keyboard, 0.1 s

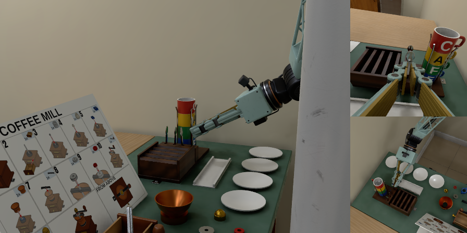R 70 340 1159, -81 50 31, 36 0 93, 6. Base. Camera 454, 0 25 97, 100 1 0

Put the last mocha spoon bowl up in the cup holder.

> f8 x6
